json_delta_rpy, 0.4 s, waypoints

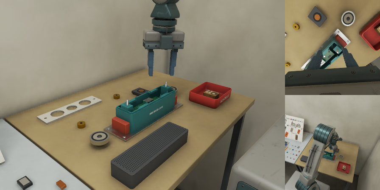R 506 -6 916, 0 0 -100, -59 -81 0, 53. Camera 70 514 1138, 64 -65 -41, -70 -71 2

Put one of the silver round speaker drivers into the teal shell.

{"arm": {"position": {"x": 26.5, "y": -85.9, "z": -35.6}, "rotation": {"roll": 0.1, "pitch": 0.2, "yaw": -44.4}, "grip": 0.53}}
